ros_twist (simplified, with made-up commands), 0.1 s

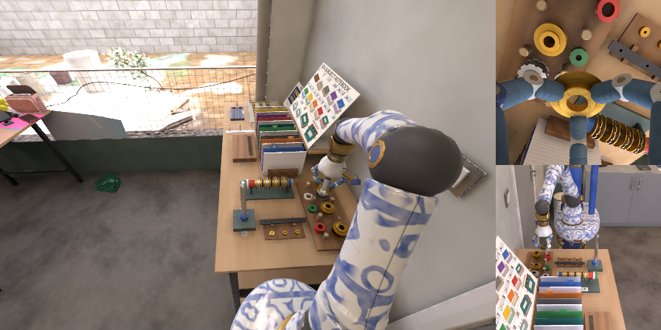R 496 -162 170, 1 0 -100, 3 100 0, 30, tips 0 -23 132, 19 11 130, -20 12 131. Base. Camera 23 146 735, 74 -4 -68, -5 -100 0

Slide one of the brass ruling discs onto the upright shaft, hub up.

twist: {linear: {x: -0.024, y: 0.212, z: 0.103}, angular: {x: 0.00, y: 0.00, z: 0.00}}
gripper: {position: 0.015}
thumb: {thumb_x: 0.000, thumb_y: 0.000, thumb_z: 0.000}
index: {index_x: 0.000, index_y: 0.000, index_z: 0.000}
middle: {middle_x: 0.000, middle_y: 0.000, middle_z: 0.000}
cmd_vel: {linear: {x: 0.000, y: 0.000}, angular: {z: 0.00}}
